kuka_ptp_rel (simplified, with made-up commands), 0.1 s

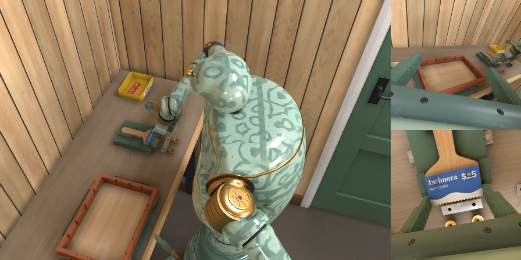R joints 21 69 -57 134 57 -90 -75, 314 -305 906, 30 -8 -95, -23 -97 0, 85. L joints -65 41 47 139 -51 45 -97, 272 298 1129, 67 -72 -15, -73 -68 3, 110. Torso joints 419. Base. Camera 102 727 2138, 4 -66 -75, -100 -6 1

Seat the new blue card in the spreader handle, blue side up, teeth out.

R: PTP_REL {A1 -0.16, A2 -0.19, A3 -0.05, A4 -0.43, A5 -0.25, A6 0.16, A7 0.30}
R: GRIP(102.2)
